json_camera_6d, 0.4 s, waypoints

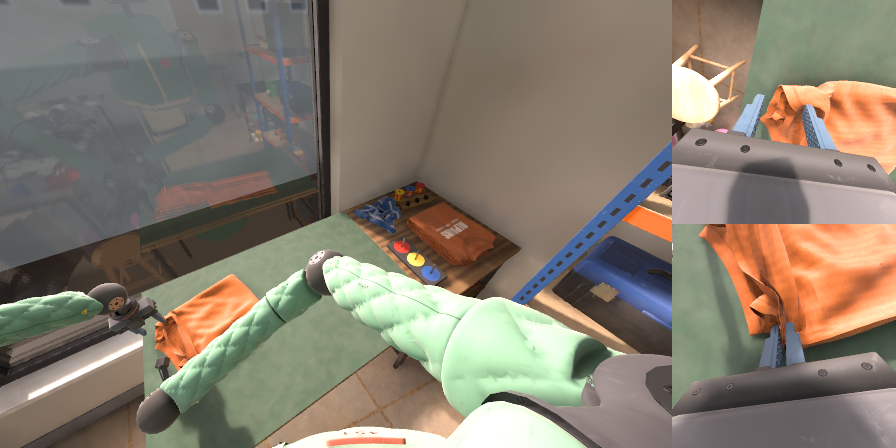R -454 465 751, -22 16 96, 75 -61 27, 7. L -640 356 823, 6 69 73, 77 -49 40, 52. Base. Head -12 43. Camera 880, 1 -73 -69
{"right": {"position": [-0.454, 0.465, 0.751], "rotation": [-0.625, -0.780, -0.014, 0.750, -0.606, 0.266], "gripper": 0.007}, "left": {"position": [-0.640, 0.356, 0.823], "rotation": [-0.630, -0.537, 0.561, 0.774, -0.492, 0.399], "gripper": 0.052}, "base": [0.000, 0.000, 0.000], "head": [-0.203, 0.751]}

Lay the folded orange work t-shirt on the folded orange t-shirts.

{"right": {"position": [-0.454, 0.466, 0.753], "rotation": [-0.626, -0.780, -0.010, 0.750, -0.605, 0.267], "gripper": 0.005}, "left": {"position": [-0.646, 0.363, 0.840], "rotation": [-0.631, -0.537, 0.560, 0.774, -0.492, 0.399], "gripper": 0.052}, "base": [0.000, 0.000, 0.000], "head": [-0.205, 0.751]}
